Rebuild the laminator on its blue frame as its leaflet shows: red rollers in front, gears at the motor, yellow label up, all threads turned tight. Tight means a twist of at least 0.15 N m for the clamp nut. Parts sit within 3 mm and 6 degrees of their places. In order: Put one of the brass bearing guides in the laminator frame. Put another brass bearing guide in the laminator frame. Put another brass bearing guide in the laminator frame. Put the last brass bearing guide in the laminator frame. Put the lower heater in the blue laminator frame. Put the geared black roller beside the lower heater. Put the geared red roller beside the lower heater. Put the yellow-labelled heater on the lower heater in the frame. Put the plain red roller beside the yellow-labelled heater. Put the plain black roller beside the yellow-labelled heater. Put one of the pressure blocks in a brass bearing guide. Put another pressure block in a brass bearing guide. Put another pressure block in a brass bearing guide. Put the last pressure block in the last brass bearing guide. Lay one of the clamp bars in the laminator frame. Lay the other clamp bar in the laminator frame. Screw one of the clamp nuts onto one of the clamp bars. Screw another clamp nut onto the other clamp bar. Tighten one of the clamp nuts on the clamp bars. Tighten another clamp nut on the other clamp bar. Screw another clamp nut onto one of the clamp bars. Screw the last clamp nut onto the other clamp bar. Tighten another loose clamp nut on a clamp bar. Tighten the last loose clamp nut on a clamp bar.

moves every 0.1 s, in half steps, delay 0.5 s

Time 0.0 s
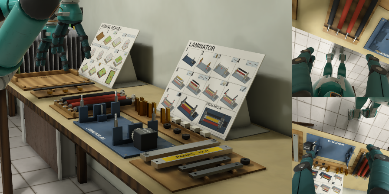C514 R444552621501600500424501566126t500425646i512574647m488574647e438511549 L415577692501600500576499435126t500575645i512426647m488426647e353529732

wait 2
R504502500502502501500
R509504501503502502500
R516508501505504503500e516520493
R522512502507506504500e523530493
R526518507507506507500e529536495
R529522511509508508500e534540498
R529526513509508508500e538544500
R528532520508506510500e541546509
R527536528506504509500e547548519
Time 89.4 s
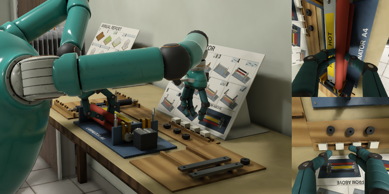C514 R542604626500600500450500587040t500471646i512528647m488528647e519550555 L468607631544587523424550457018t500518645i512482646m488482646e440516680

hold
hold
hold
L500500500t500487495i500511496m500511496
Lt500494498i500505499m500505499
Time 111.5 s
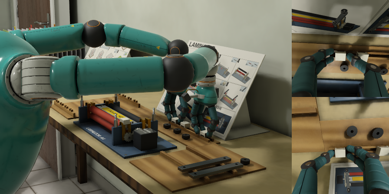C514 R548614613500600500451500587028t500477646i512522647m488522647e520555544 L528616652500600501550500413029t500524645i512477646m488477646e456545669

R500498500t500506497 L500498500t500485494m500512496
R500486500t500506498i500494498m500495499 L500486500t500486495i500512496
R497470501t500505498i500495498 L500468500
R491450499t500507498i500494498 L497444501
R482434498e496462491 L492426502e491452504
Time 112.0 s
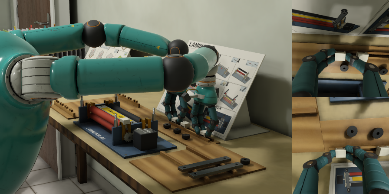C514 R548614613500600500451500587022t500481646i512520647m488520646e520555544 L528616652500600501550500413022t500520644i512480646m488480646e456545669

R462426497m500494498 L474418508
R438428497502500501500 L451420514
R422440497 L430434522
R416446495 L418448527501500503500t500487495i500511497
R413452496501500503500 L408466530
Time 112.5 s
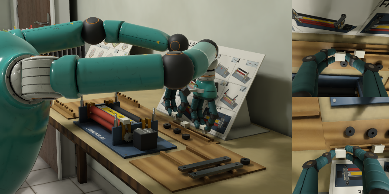C514 R547608613500600500451500587022t500480645i512519646m488520646e520552544 L528609652500600501550500413021t500519644i512481646m488481645e456542669

R413452496 L406474531502500501500
R411458496e493472496 L403478532502500501500m500510497e423462560
R409468495e494474499 L403482532e422466553
R417502493501500503500e497490501 L403486532501500503500
R432534496 L403490532
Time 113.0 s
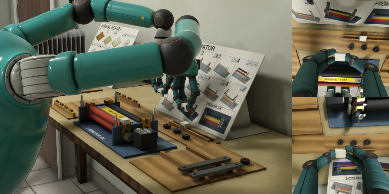C514 R531590612501600501451499587022t500480645i512519646m488519646e519543539 L514590656500600501550501413021t500519644i512481646m488481645e444525682

R459554498 L408510530
R484556499 L419528528501500503500
R497546501 L444546519t500488496
R500530500 L468552511502500501500
R503514499 L488544504
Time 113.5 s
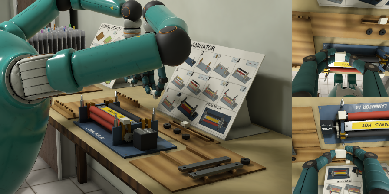C514 R505583611500600502451498587022t500480645i512519646m488519646e518538537 L484584665500600502549502413021t500519644i512481646m488481646e418515702

L497530501
R500500500 L500516500t500488496i500510497m500509498
Li500509497
hold
Lt500489496m500508497
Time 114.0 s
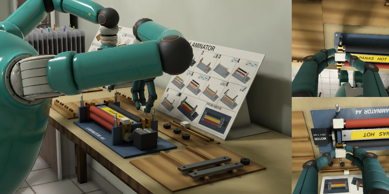C514 R501594611499600502451498587022t500480645i512519646m488519646e519543537 L468593670500600503549503413021t500519644i512481646m488481646e409519709

Lt500490496
Lt500490497i500508498
Lt500491497m500507498
hold
hold
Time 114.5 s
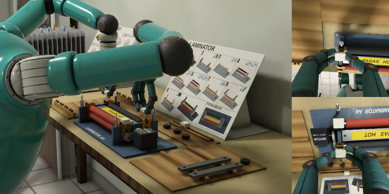C514 R501594611499600502451498587022t500480645i512519646m488519646e519543537 L468596670499600503549503413021t500519645i512481646m488481646e409520709

L500502500
L504506500497502501500e505496496
L506508499496504502500i500507497e508498495
L501508498499502502500t500491497e507502497
L497508498
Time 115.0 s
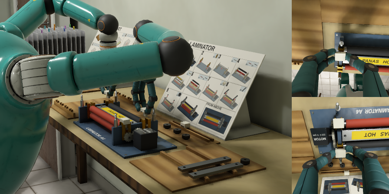C514 R501594611499600502451498587022t500480645i512519646m488519646e519543537 L468596670499600503549503413021t500520645i512481646m488481646e409520709

L497506498
L498508499
L500510500
L500510500t500489497i500509498m500508498
L500508500
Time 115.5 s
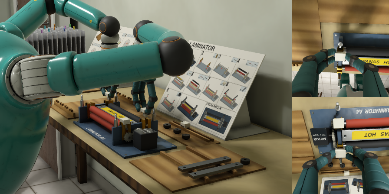C514 R501595611499600502451498587022t500480645i512519646m488519646e519543537 L469598670498600502548502412021t500520645i512481646m488481646e410520709

L500506500
L500506500
L500508500t500491497i500508498m500507498
L500508500t500493497i500507498
L500506500m500506499
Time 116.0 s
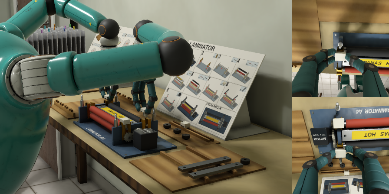C514 R501594611499600502451498587022t500480645i512519646m488519646e519543537 L469601670498600502548502412021t500519645i512481646m488481646e411521709

L500508500t500494498i500506498m500505498
L500500500
Lm500506498
hold
hold
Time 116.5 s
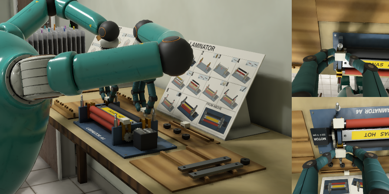C514 R501594611499600502451498587022t500480645i512519646m488519646e519543537 L469602670498600502548502412021t500519645i512481646m488481646e411522709

hold
hold
Lt500492497i500507497
R497504498500498500500
R495506497499494502500 Lt500491497i500508498m500507498
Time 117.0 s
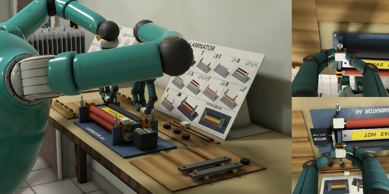C514 R501594611499600502451498587022t500480645i512519646m488519646e519543537 L469602670498600502548502412022t500520645i512481646m488481646e411522709

R498508499 Li500508498m500508498
R502508501 Lt500490497i500509498
R503508502
R503508502
R502510501
R500510500 Lt500491497i500508497m500507498
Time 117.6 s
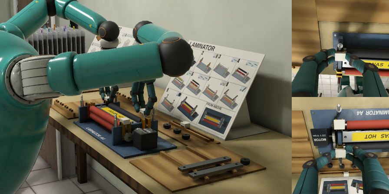C514 R501595610498600502449498586022t500480645i512519646m488519646e519544537 L469602670498600502548502412021t500519645i512481646m488481646e411522709

R498508499 Lt500492497m500506498
R498508499 Li500507498
R500506500
R500506500
R500506500
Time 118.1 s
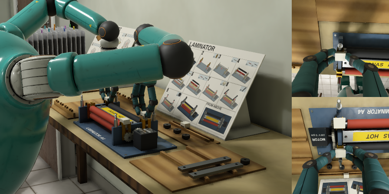C514 R501598611498600502449498586022t500480645i512519646m488519646e519545537 L469602670498600502548502412021t500519645i512481646m488481646e411522709

R500508500
R500508500
R501506498
R500500500
hold
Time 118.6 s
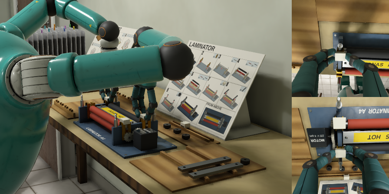C514 R501600611498600502449498586022t500480645i512519646m488519646e519546537 L469602670498600502548502412021t500520645i512481646m488481646e411522709

hold
hold
hold
hold
Rt500504499i500497499m500497499 Lt500496499i500504499m500504499
Rt500501500i500499500m500499500 Lt500499500i500501500m500501500
